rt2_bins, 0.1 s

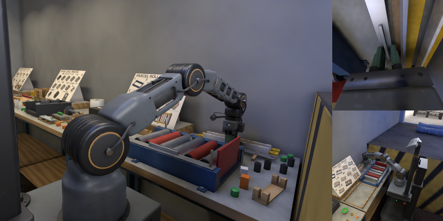R 655 -126 34, 0 0 -100, 100 -3 0, 17. Base. Camera -189 -356 299, 81 56 -17, 58 -81 6

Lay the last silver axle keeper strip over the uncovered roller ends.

0 128 128 128 128 128 128 254 128 128 128
